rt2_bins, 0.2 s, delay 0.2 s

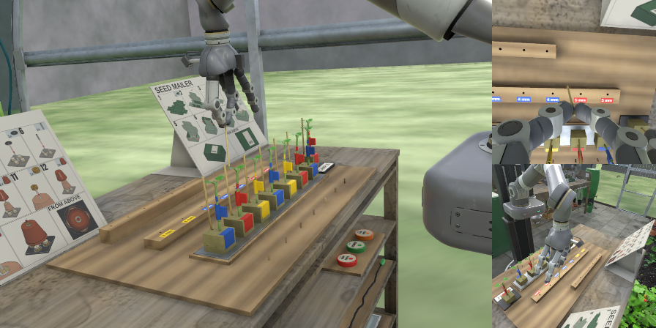R 752 -172 194, 6 -7 -100, 17 -98 7, 0, tips 0 -13 176, 30 105 170, 0 10 178, -30 105 171. Camera -17 679 381, 62 -74 -26, -78 -62 -8

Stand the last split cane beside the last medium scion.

0 101 103 128 126 127 128 255 128 128 128 128 128 128 128 128 128 128 128 128
